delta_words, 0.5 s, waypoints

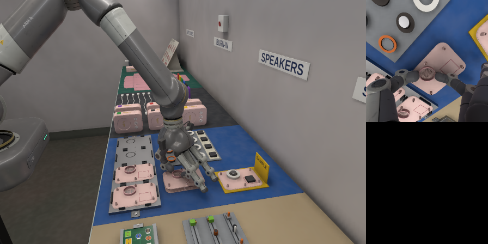R -29 488 664, 4 100 -3, 79 -5 -61, 34, tips 0 -29 158, 30 124 157, 0 28 160, -30 124 157. Base. Camera 1307, -1 41 91, 100 2 0

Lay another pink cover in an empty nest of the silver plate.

R up 5 close 17t500501499i500489509m500495498r500489509 B500500500
